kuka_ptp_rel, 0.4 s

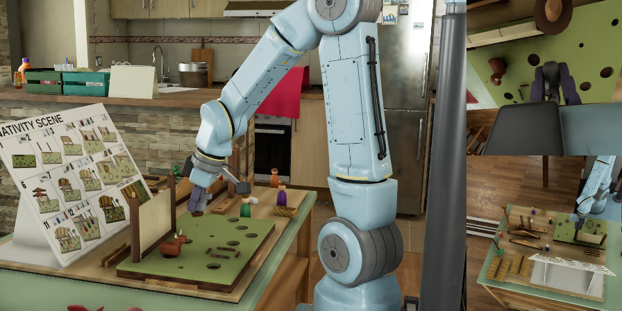R joints 39 2 19 136 8 29 -43, 405 -102 104, 34 1 -94, 4 -100 0, 21. Torso joints 482. Base. Camera 4 922 446, 29 -93 -21, -96 -30 0

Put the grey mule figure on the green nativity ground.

PTP_REL {A1 -7.71, A2 4.25, A3 0.39, A4 3.35, A5 -6.06, A6 -10.76, A7 19.33}
GRIP(11.2)
